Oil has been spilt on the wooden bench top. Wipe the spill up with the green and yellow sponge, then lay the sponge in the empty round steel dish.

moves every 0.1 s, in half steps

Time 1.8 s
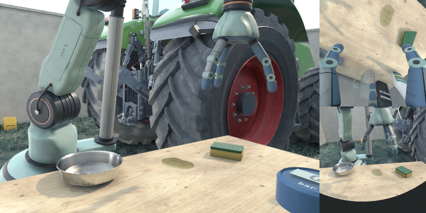C508 R541505383500600500579500561142t500418647i571541647m429541647e459448413

Rt500501500i499500500m501500500
R504506512t500512500i490494500m510494500
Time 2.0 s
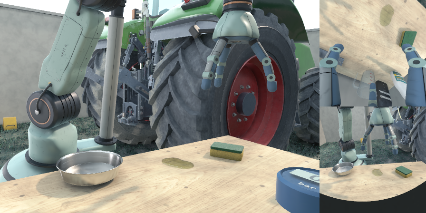C508 R541505383500600500579500561142t500419647i570541647m430541647e459448413

R508518533
R516532558500502500500t500511500i491495500m509495500
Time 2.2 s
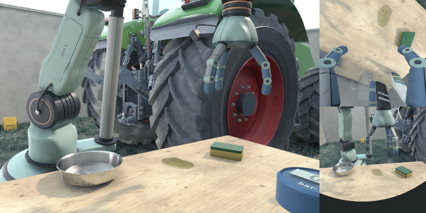C508 R542507387500600500580500561126t500429647i562535647m438535647e458447414

R523542578t500507499i491495499m509495499
R527550588500502500500t500506500i492495500m508495500
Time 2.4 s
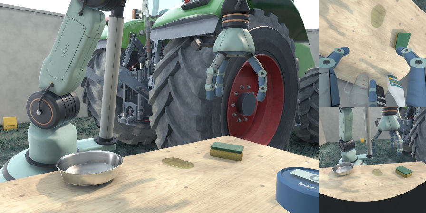C508 R544512397500600500580500560117t500433647i557533647m443533647e459447416

R527556593t500505500i497498500m503498500
R526558592t500504500
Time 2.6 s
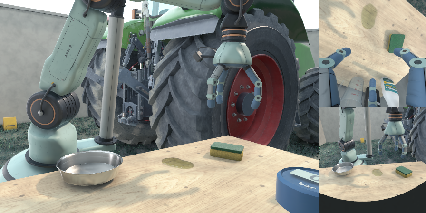C508 R547519407500600499580501560111t500436647i555531647m445531647e460447419

R524560590503502499500t500498500i495497500m505497500
R526566586t500501500i498499500m502499500
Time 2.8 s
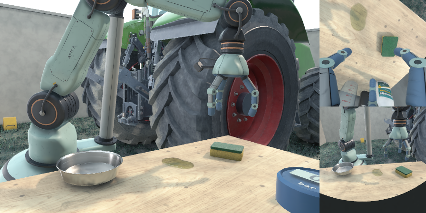C508 R549525417500600500581500559109t500436647i553531647m447531647e462448421

R525570583500502500500t500499500i499500500m501500500
R522566574500502500500t500506500i495497500m505497500
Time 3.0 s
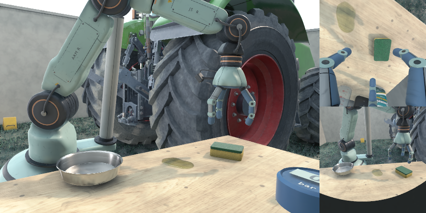C508 R552533426499600499581501558108t500436647i553531647m447531647e466450424

R516556558t500501500i501500500m499500500
R511542537t500504500i495497500m505497500
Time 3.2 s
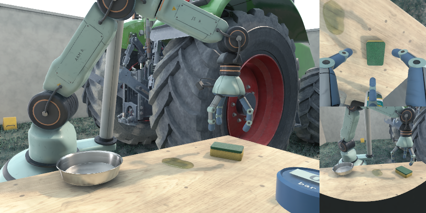C508 R553539432500600499582501558103t500439647i551529647m449529647e469451426

R506526522t500500499i502501500m498501500
R503512510t500500499
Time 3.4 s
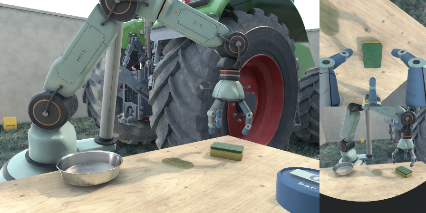C508 R554541433500600500581500558102t500440646i550529647m450529647e471452426

R501504503t500499500
hold
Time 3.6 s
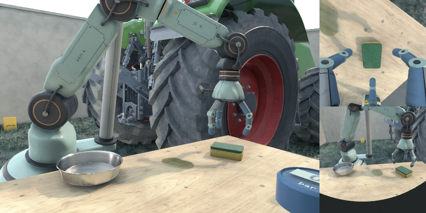C508 R554542434500600500581500558105t500439646i552530647m448530647e471452426

hold
R501502498t500503500
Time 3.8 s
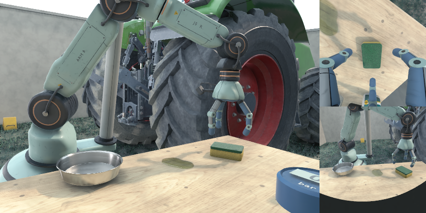C508 R554542434500600500581500558105t500439647i552530647m448530647e471452426

R507514494t500506500i497498500m503498500
R515528489
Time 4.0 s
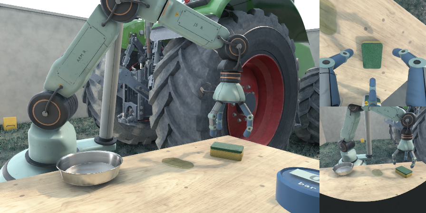C508 R555544433500600500581500558101t500443647i551529647m449529647e472453426

R520544487i497498500m503498500
R518552488t500499500i499500500m501500500
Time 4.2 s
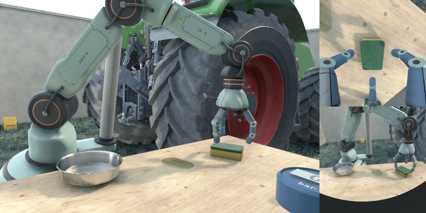C508 R557549431500600500582500558097t500444647i549528647m450528647e475455426

R507550492t500502500i495497500m505497500
R501542496t500507500i493496500m507496500
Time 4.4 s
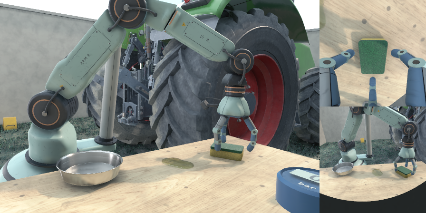C508 R558554431500600500581500558094t500445647i548527647m452527647e477457426

R500528500t500510500i490495500m510495500
R500518500t500509500i490494500m510494500
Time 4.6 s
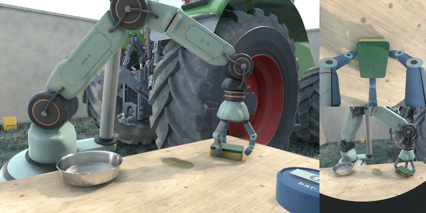C508 R558557431500600500581500558081t500451647i542524647m458524647e478458425

Rt500511500i490494500m510494500
Rt500502500i497498499m503498499
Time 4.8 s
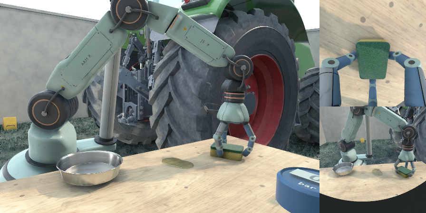C508 R558557431500600500581500558072t500456647i538522647m462522647e479458425

Rt500506499i492496498m507496498
Rt500510498i487493497m512493497
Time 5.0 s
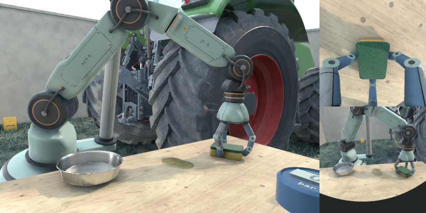C508 R558558431500600500581500558070t500456646i537521646m463521646e479458425

Rt500511498m513493497
Rt500510499i488493498m512493498
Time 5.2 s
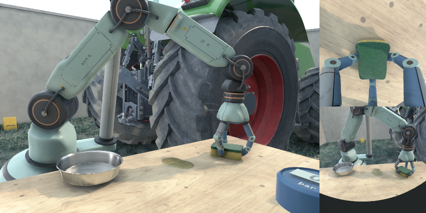C508 R558558431500600500581500558060t500461646i532519646m468518645e479458425

Rt500509499i489494498m511494498
Rt500509499i489494498m510494498
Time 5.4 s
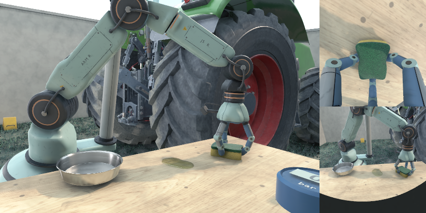C508 R558558431500600500581500558055t500463646i530518646m470517645e479458425

Rt500507499i492495499m508496499
Rt500505499i495497499m505497499
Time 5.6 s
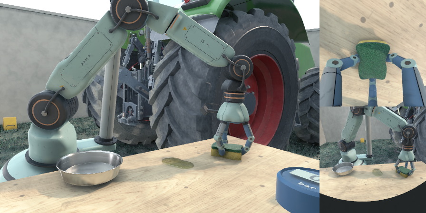C508 R558557431500600500581500558053t500464646i529517646m471517646e479458425

Rt500504500m504498500
R496488499t500503500i497498499m503499500
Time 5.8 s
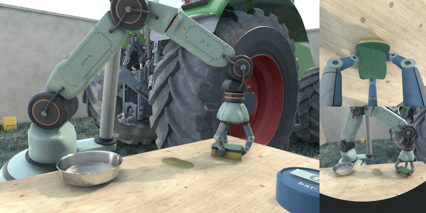C508 R558557431500600500581500558055t500464647i530518646m470517646e479458425

R486466497t500502500i498498500m502499500
R463452490i498499500
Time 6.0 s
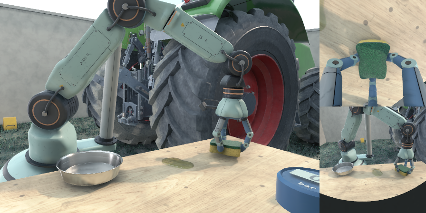C508 R556553430500600500581500558057t500463647i532518647m469518647e476456425

R437448479t500502499m502499499
R416466473i497498499
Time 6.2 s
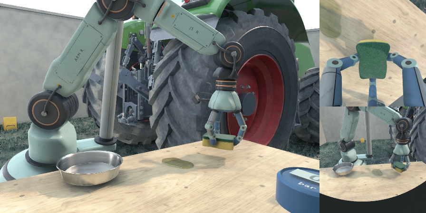C508 R548548427500600500581500558059t500462647i533519647m468519647e470452424

R402492470
R412516473
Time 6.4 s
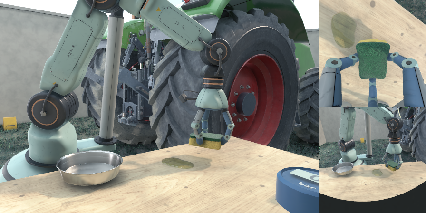C508 R537548424501600500581499558061t500462647i533519647m467519647e461447423

R432530477t500503500
R457530485
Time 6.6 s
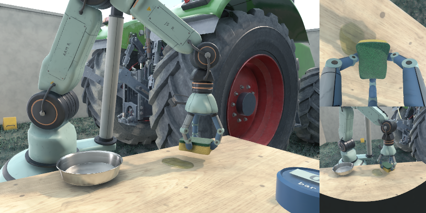C508 R531551421500600500581500558061t500461647i533519647m467519647e456444422

R475524492m503498500
R488514497i496498499
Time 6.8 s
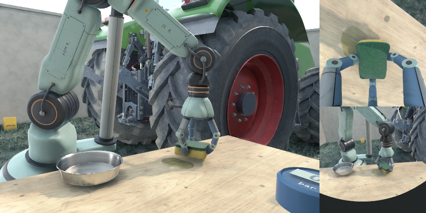C508 R529554421500600500581500558061t500461647i533519647m466519647e455444421

hold
hold
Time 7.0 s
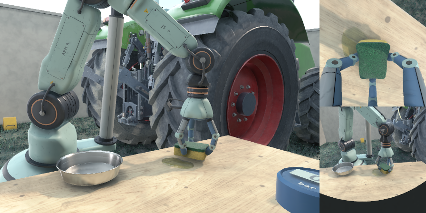C508 R529554421500600500581500558062t500461647i533520647m466520647e455444421

R502502501
R502516501
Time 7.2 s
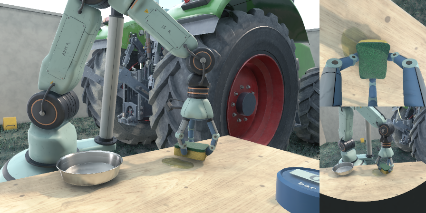C508 R529554421500600500581500558062t500461647i534520647m466520647e455444421

R499528497
R494524487
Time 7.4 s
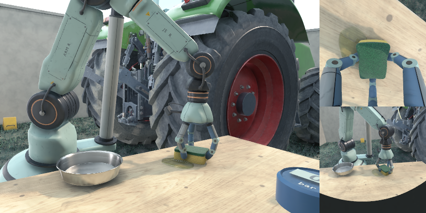C508 R528558420500600500581500558062t500461647i534520647m466520647e456445421

R487512473
R475506454
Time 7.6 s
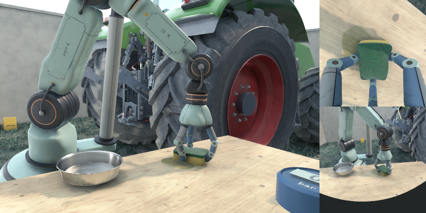C508 R527558417500600500581500558062t500462647i534520647m466520647e456445420

R468504435
R464502428
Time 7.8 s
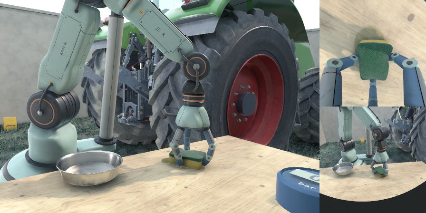C508 R524558409500600500581500558062t500462647i534521647m466520647e454444419

R464502429
R460504449
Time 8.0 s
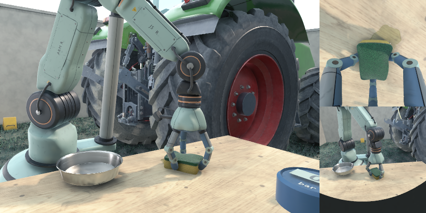C508 R520558402500600501582499558062t500462647i534521647m466520647e451444417

R458502477
R465502507
